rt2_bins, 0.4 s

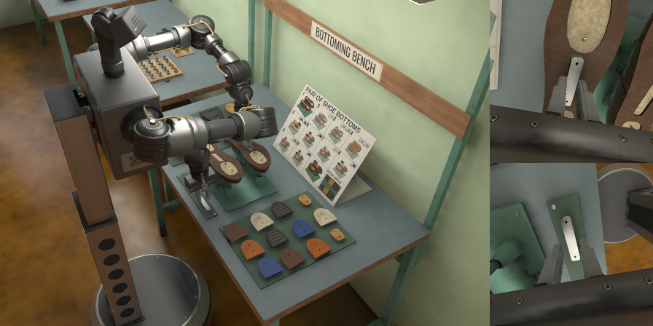R 262 -116 41, 5 0 -100, -100 -5 -5, 26. L 502 -9 151, 1 -23 -97, -100 -4 0, 15. Base. Camera -173 -1308 1315, 34 67 -66, 89 -46 0

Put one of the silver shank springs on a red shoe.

0 128 128 128 128 128 128 195 128 127 127 128 128 128 225 128 128 128
